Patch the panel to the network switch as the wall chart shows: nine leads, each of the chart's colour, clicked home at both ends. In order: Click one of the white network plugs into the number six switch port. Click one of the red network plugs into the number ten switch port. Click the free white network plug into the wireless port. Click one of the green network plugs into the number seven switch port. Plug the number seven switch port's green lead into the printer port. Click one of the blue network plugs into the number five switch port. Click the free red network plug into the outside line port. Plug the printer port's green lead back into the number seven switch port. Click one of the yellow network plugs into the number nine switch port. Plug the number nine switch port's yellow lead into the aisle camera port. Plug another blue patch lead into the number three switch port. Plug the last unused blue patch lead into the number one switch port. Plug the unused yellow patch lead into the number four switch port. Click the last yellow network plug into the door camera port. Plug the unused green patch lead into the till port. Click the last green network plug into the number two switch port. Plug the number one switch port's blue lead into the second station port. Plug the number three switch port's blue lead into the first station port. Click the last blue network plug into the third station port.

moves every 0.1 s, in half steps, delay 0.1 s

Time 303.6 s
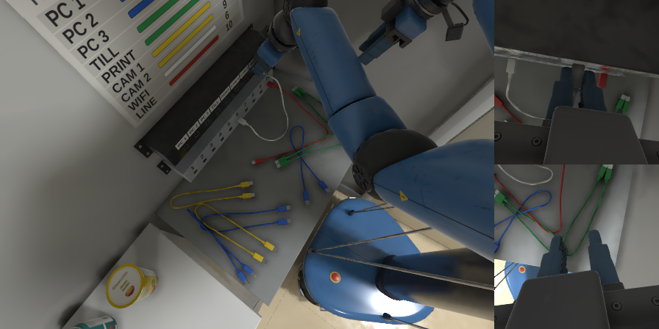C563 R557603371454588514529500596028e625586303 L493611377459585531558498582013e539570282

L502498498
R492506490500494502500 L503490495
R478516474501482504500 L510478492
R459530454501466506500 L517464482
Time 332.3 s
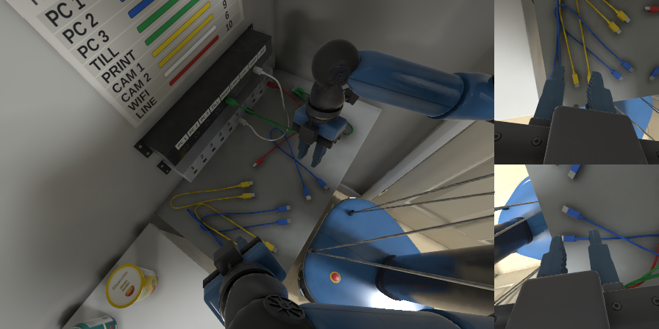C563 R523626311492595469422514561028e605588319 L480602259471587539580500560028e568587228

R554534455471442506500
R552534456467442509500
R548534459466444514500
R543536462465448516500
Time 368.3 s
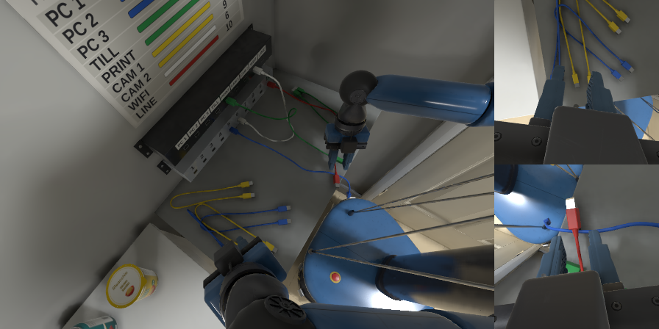C563 R545652318497594465400499505028e623588316 L480602259471587539580500560028e568587228

R501526477515504511500
R502526483510504508500
R500522490
R499514496
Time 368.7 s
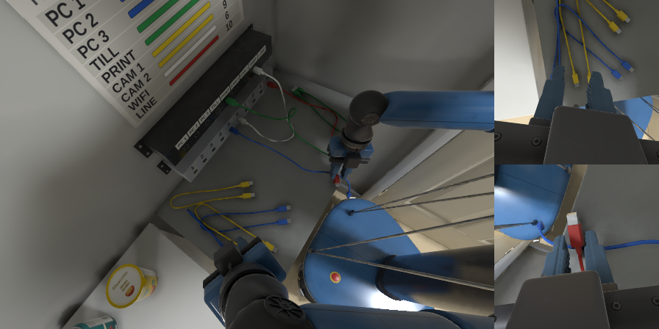C563 R545658313490596475401492508021e629587316 L480602259471587539580500560028e568587228

hold
hold
R500500500500500500479
hold
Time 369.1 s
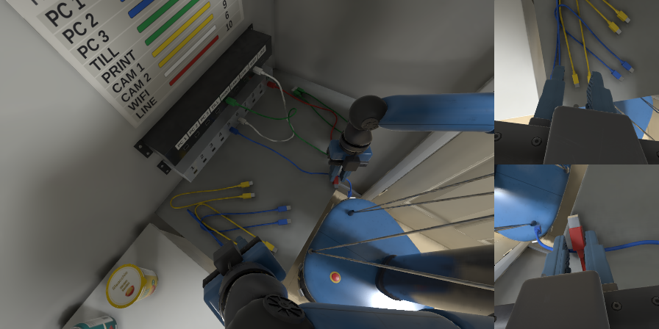C563 R545659313490596475401492508021e629587316 L480602259471587539580500560028e568587228

hold
hold
hold
hold
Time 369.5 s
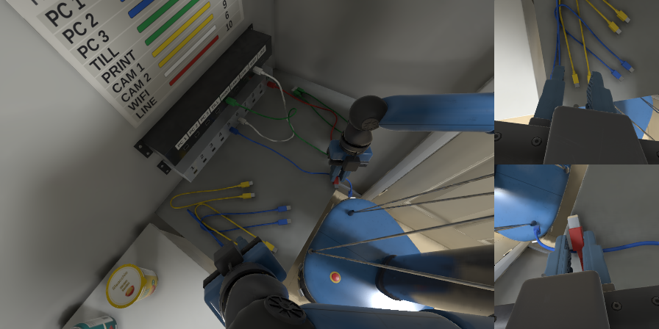C563 R545660313490596475401492508014e628587316 L480602259471587539580500560028e568587228

hold
hold
R500482502500504500500
R501460506502510500500
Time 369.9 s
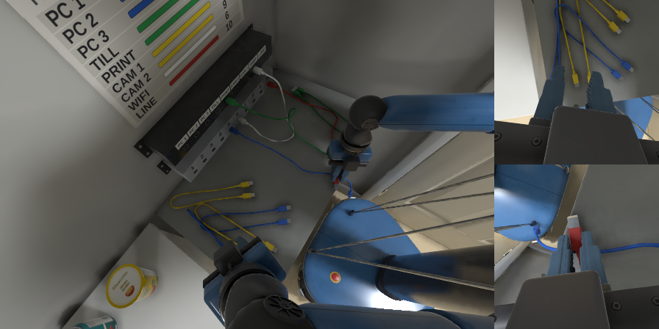C563 R545660313490596475401492508013e628587316 L480602259471587539580500560028e568587228

R503436514502522498500
R503418522501536496500
R501408534503550495500
R498404548503560495500
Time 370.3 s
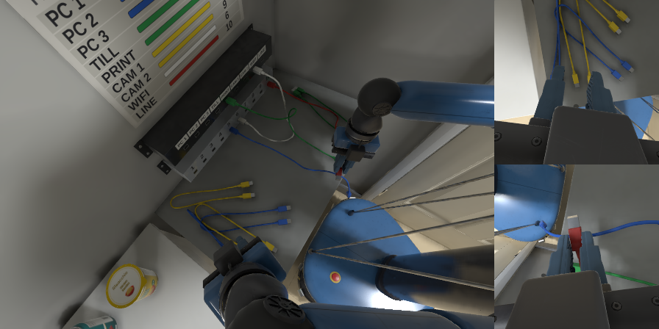C563 R545646316487597478403493525013e632587315 L480602259471587539580500560028e568587228

R495408562502566498500
R492418575502566498500
R486428587502566498500
R483436592500566500500
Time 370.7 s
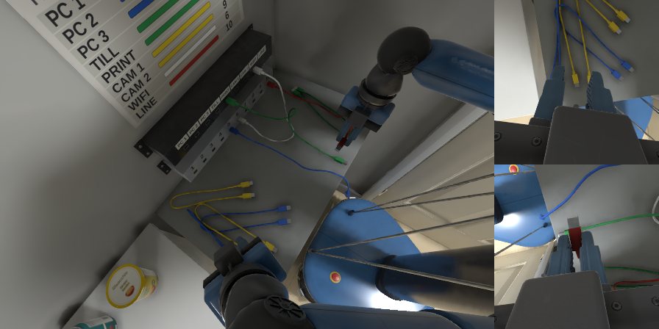C563 R545627329480597487425494566013e630587313 L480602259471587539580500560028e568587228

R475444591500568502500
R468452589500568502500
R457462585498566502500
R446472581498566502500
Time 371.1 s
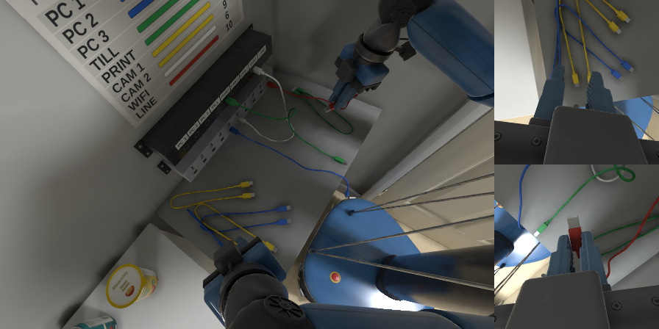C563 R539614348476597498467494594013e619588316 L480602259471587539580500560028e568587228

R435482576499566504500
R426492574500566508500
R419498571498564511500
R413502568498560511500
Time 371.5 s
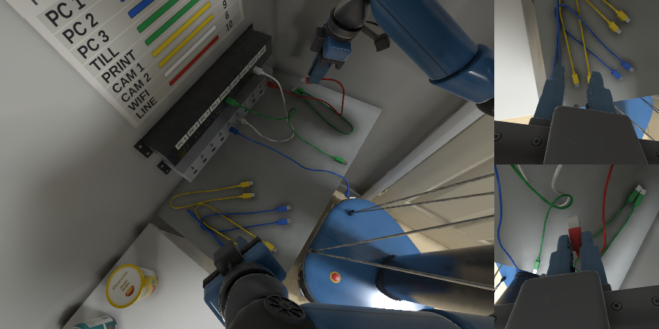C563 R523610367474596510523496597013e600586327 L480602259471587539580500560028e568587228

R421504558498550511500
R435504547500538510500
R450504535499522506500
R466504524501512504500
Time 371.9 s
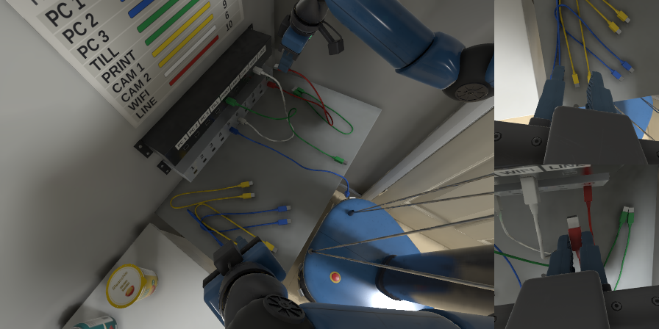C563 R509611378473594518553499585013e590584332 L480602259471587539580500560028e568587228

R482502512
hold
hold
hold
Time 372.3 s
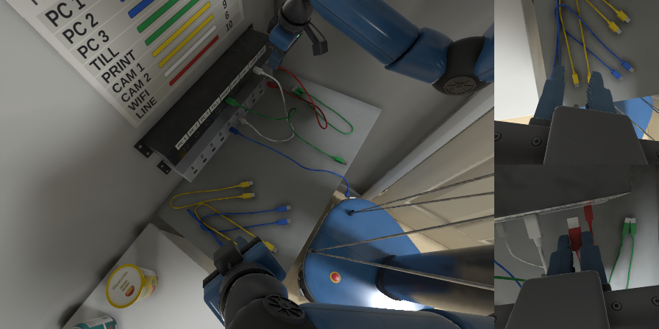C563 R504612382472594520558500582013e587582334 L480602259471587539580500560028e568587228

hold
hold
hold
R497498503501500504500
R493496506504502507500
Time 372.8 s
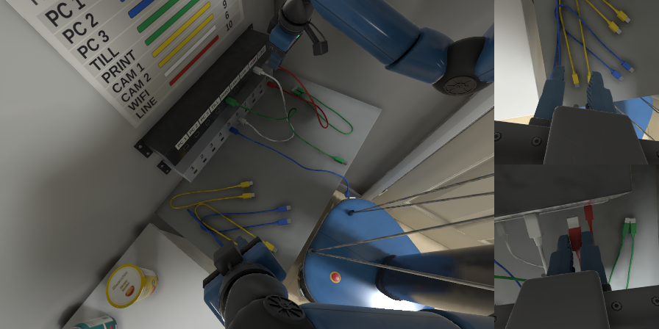C563 R504612382472594520557500582013e587582334 L480602259471587539580500560028e568587228

R493496506504502507500
R491496506504500507500
R492496508
R490498508
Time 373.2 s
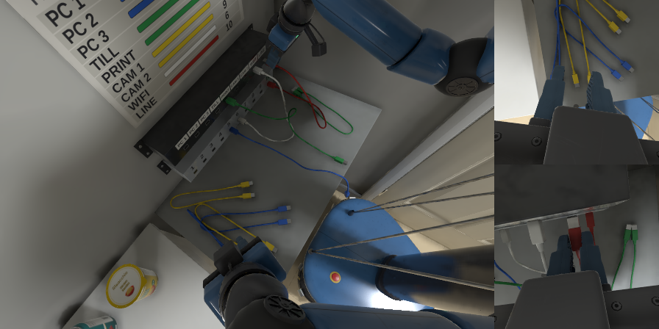C563 R502611383467592522558501582013e588583333 L480602259471587539580500560028e568587228

R486500509
R484500512
R483500514
hold
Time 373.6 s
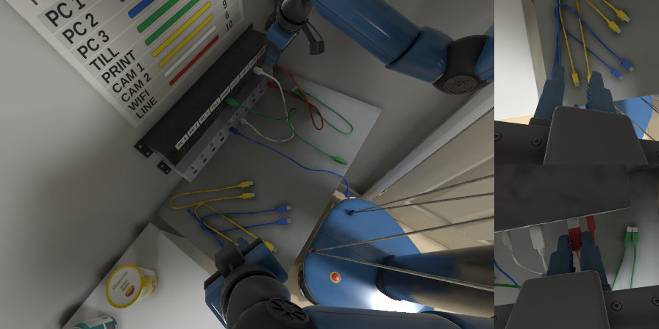C563 R501611384467592522558501582013e586582335 L480602259470587539580500560028e568587228

hold
hold
R495502505
R497504503
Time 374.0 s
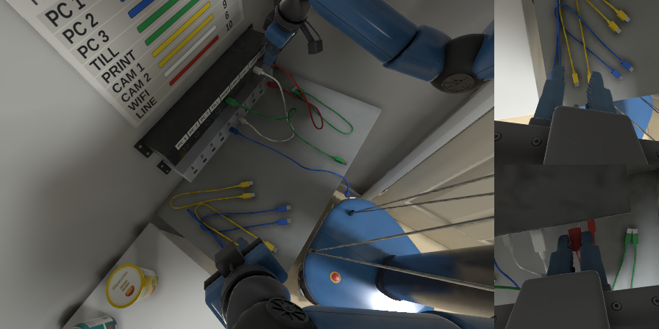C563 R500611384468592521558501582013e585582335 L480602259471587539580500560028e568587228

R498504502
R498506502
R496504501
hold
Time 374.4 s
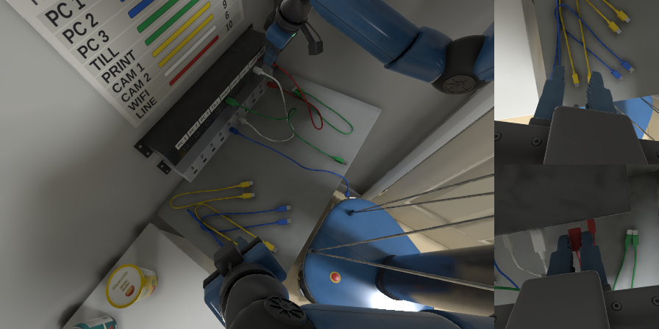C563 R500611384467592522558501582013e586582334 L480602259471587539580500560028e568587228

R496502501
R496500501
R496498501
R498498502
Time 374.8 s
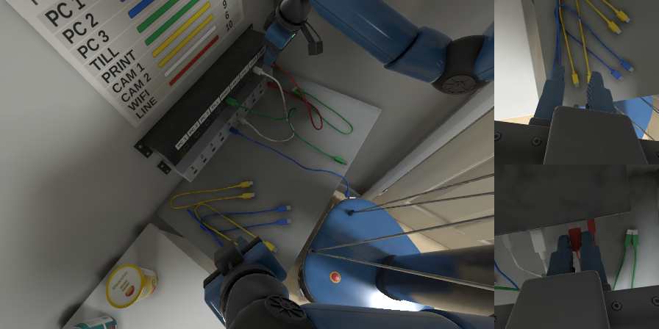C563 R500611384467592522558501582013e586582334 L480602259471587539580500560028e568587228

R499498504
R499500504
R499502504
hold
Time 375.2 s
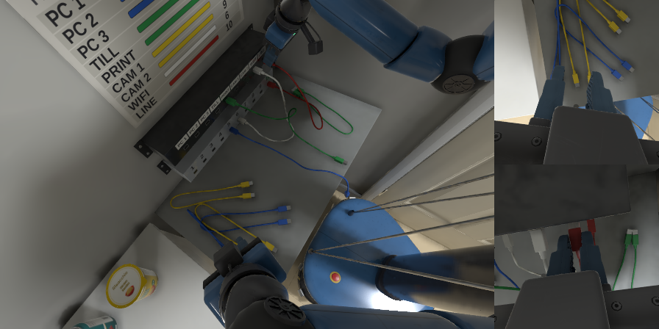C563 R500611384467592522558501582013e586582334 L480602259471587539580500560028e568587228

hold
R497502503
R493502506
R490502508
hold
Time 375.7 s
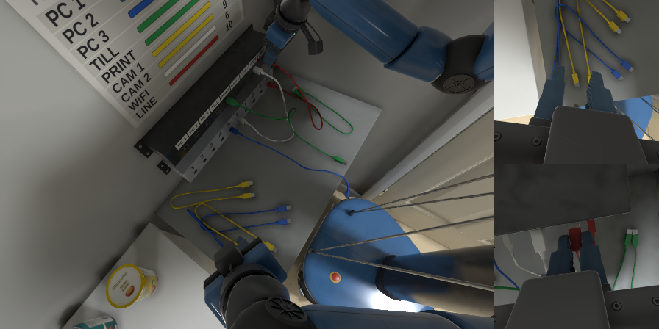C563 R500611384467592522558501582013e586582335 L480602259471587539580500560028e568587228

hold
hold
R500502502
R509502496
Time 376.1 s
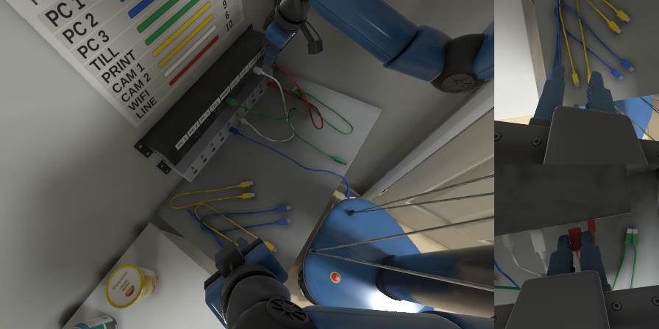C563 R500611384467592522558501582013e585581335 L480602259471587539580500560028e568587228

R516502488
R523500483
R525500482
hold
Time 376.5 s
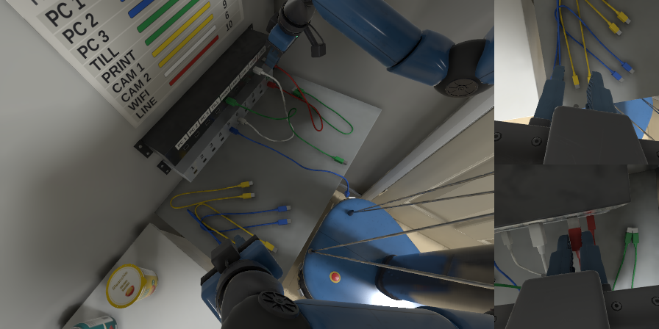C563 R503611383466592522558501582013e588583333 L479603260471588538580500560028e568587228

hold
hold
hold
hold
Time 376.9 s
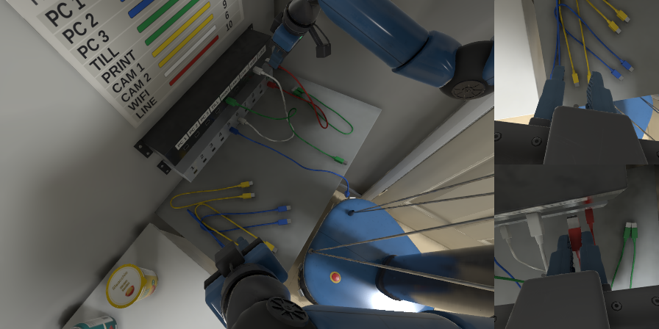C563 R504611382467592522558501582013e589583332 L480602259471587539580500560028e568587228

R498500500
R498500500
hold
hold
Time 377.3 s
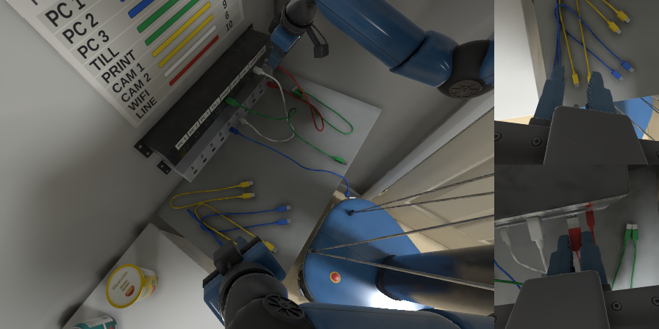C563 R503611382467592522558501582013e589583333 L480602259471587539580500560028e568587228

hold
hold
R495500505497500497500
R492500508496500493500
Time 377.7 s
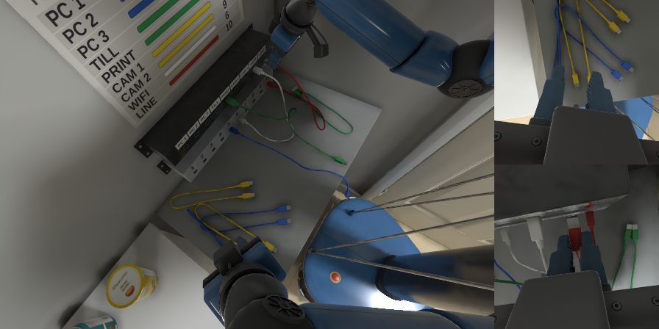C563 R503611383468592522558501582013e588583333 L480602259471587539580500560028e568587228

R490500508497500495500
R487500507
R486498511
R483500514
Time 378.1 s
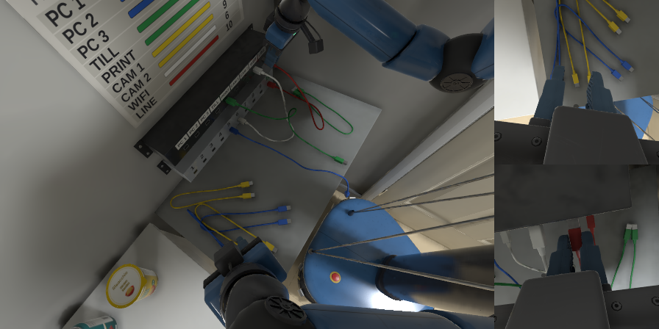C563 R501611384470593520558501582013e585581335 L480602259471587539580500560028e568587228

hold
R488500511
hold
hold
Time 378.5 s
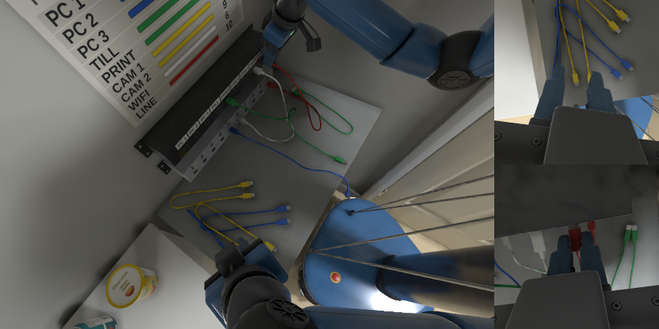C563 R500611384471594519558501582013e583580336 L480602259470587539580500560028e568587228

hold
R493502508
R495504505
hold
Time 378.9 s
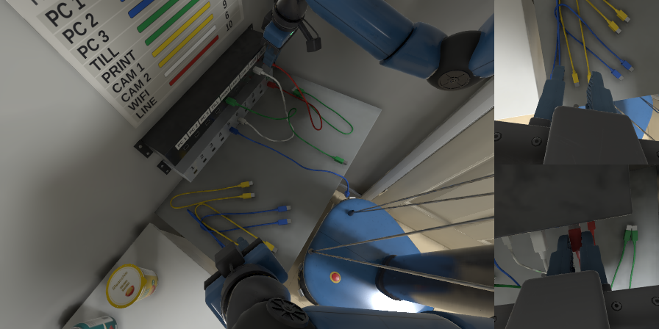C563 R500611384471594520558501582013e584581336 L480602259471587539580500560028e568587228

R495506505
R495504503
hold
R494500501
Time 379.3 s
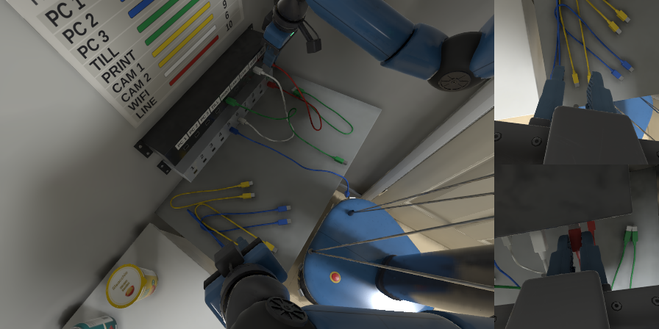C563 R500611384470593520558501582013e584581336 L480602259471587539580500560028e568587228

R495498503
hold
R497496505
R497498507
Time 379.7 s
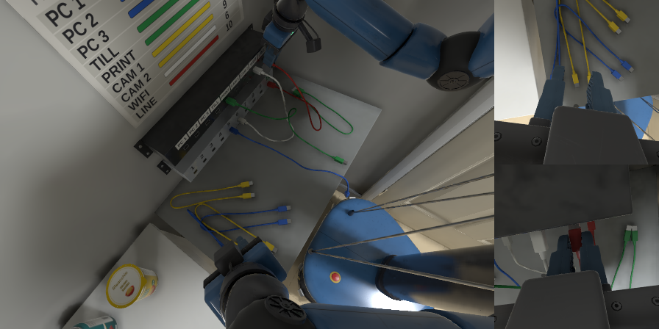C563 R500611384471594520558501582013e584581336 L480602259471587539580500560028e568587228

hold
R497500507
R497502507
R497502505
R495502505
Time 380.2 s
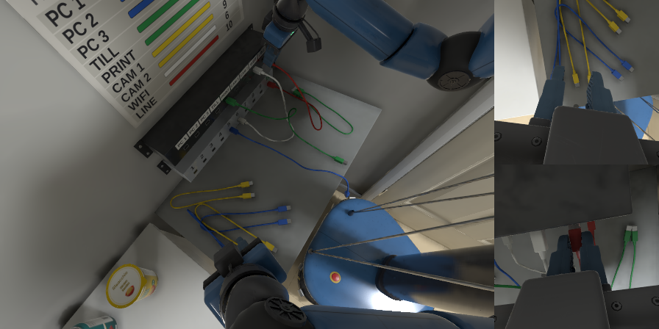C563 R500611384470593520558501582013e584581336 L480602259471587539580500560028e568587228

R491500506
R490500508
hold
hold
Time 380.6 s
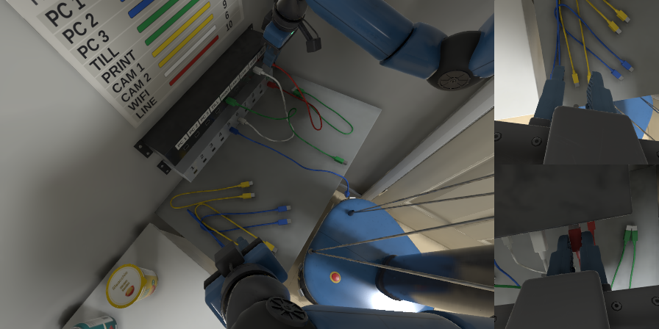C563 R500611384471594519558501582013e583580336 L480602259471587539580500560028e568587228

hold
R486502511
R483502514
R481502514
R479500517
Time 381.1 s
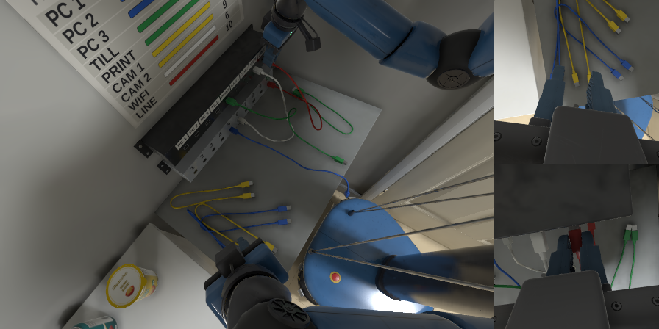C563 R500611384472594519558501582013e582580336 L481602259470587539580500560028e568587228

R479502517
R481502514
hold
hold
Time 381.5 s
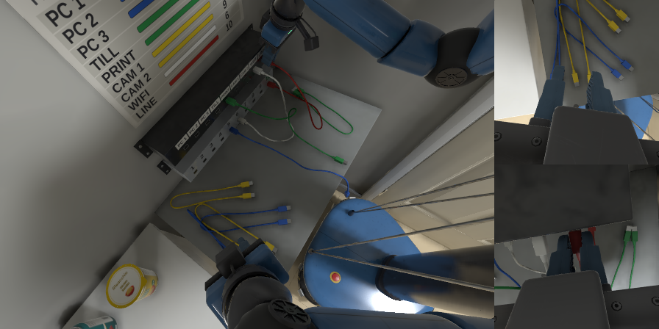C563 R499611385472594519558501582013e582580337 L481602259470587539580500560028e568587228

R492502508
R498502502
R502502500
R502502498
